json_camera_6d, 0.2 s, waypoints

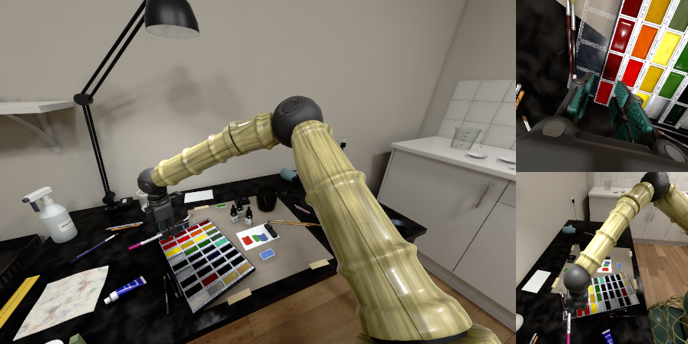R -350 224 719, -5 85 53, 64 44 -64, 38. Base. Camera 561, 0 -91 -42
{"arm": {"position": [-0.350, 0.224, 0.719], "rotation": [0.771, -0.304, 0.560, 0.635, 0.437, -0.637], "gripper": 0.038}, "base": [0.000, 0.000, 0.000]}

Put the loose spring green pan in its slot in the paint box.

{"arm": {"position": [-0.329, 0.204, 0.745], "rotation": [0.801, -0.273, 0.533, 0.583, 0.560, -0.589], "gripper": 0.044}, "base": [0.000, 0.000, 0.000]}
